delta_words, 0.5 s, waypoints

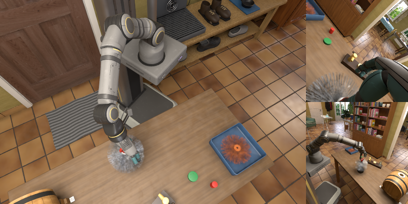R -81 753 196, -3 100 4, 58 5 -81, 69, tips 15 -2 105, 18 80 106, 3 80 105. Base. Camera 956, 0 87 49, 100 0 0

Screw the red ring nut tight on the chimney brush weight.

R left 26 down 12 away 14 tipnear 2 tipright 2 close 15t497501500i500483499m500486500 B500500500
